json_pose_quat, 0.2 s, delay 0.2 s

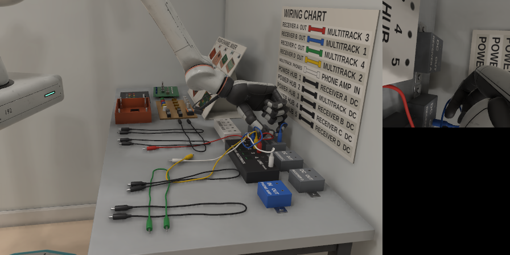R 795 286 56, 65 -47 -60, 60 80 2, 5, tips 24 47 155, 25 86 157, 9 61 101, -14 57 93, -30 55 84. Base. Camera 748 -704 422, -20 92 -34, 98 21 0
{"arm": {"position": [0.795, 0.286, 0.056], "rotation": [0.428, 0.286, 0.847, -0.131], "gripper": 0.005, "thumb": [0.024, 0.047, 0.155], "index": [0.025, 0.086, 0.157], "middle": [0.009, 0.061, 0.101], "ring": [-0.014, 0.057, 0.093], "little": [-0.030, 0.055, 0.084]}, "base": [0.000, 0.000, 0.000]}

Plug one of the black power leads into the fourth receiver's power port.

{"arm": {"position": [0.753, 0.273, 0.129], "rotation": [0.395, 0.264, 0.862, -0.176], "gripper": 0.010, "thumb": [0.024, 0.042, 0.155], "index": [0.024, 0.092, 0.157], "middle": [0.009, 0.062, 0.105], "ring": [-0.014, 0.057, 0.094]}}
